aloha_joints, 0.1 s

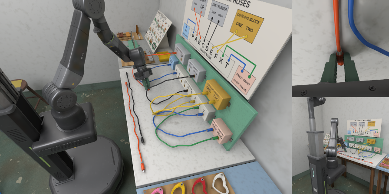R joints -28 44 98 -35 48 123, 540 88 817, 15 -41 -90, 94 35 0, 12. Torso joints 380. Base. Camera 278 -635 1439, 24 70 -68, 94 -33 0
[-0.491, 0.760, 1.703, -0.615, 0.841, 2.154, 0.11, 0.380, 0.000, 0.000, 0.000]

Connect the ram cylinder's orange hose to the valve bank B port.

[-0.486, 0.733, 1.705, -0.617, 0.848, 2.113, 0.00, 0.380, 0.000, 0.000, 0.000]
